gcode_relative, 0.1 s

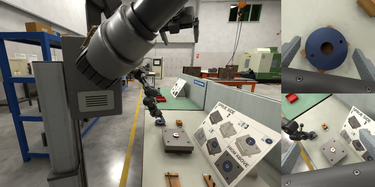R 385 -136 607, 60 55 -58, 68 -73 1, 110. L 516 291 51, 54 13 -83, 24 -97 1, 97. Base. Camera 68 -622 515, 28 93 -23, 96 -29 0

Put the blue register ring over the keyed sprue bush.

T2 G91 G1 X1.3 Y0.2 Z-4.0
